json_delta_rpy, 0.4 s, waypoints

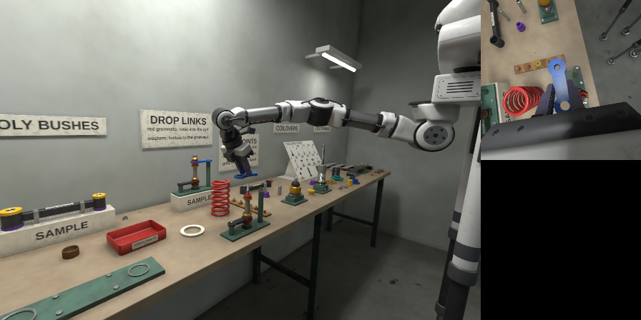R 735 358 945, -2 -50 -86, -100 5 0, 25. Base. Camera 192 983 1119, 67 -73 -15, -74 -68 2

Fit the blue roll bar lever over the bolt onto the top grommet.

{"arm": {"position": {"x": -42.4, "y": 1.2, "z": -7.4}, "rotation": {"roll": 0.0, "pitch": 0.1, "yaw": -0.1}, "grip": 0.00}}
